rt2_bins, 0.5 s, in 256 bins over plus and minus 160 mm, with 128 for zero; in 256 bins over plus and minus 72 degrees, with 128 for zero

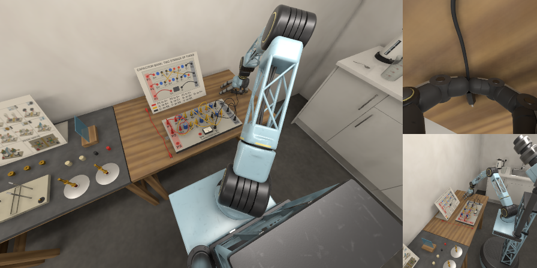R 714 -460 4, 20 -6 -98, 58 81 7, 0, tips 0 -13 157, 30 118 163, 0 7 160, -30 117 163. Base. Camera 4 173 789, 51 -24 -83, -43 -90 0

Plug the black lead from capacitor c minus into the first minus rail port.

0 125 130 168 128 128 128 255 128 123 132 128 122 132 128 136 135 128 118 134 128 128 128
